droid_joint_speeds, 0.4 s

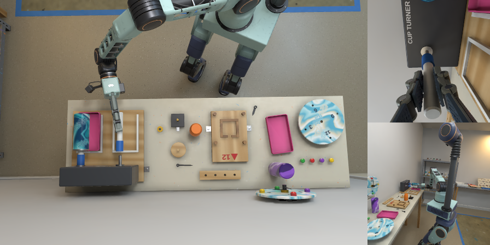R joints 41 63 -9 88 101 90 -75, 618 -237 977, 82 57 -6, 10 -24 -97, 19. Torso joints 372. Camera 614 36 2048, -10 -4 -99, -40 92 0

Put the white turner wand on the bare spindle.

[-0.07, 0.03, 0.05, -0.09, 0.05, -0.10, 0.05, 1.00, 0.000]
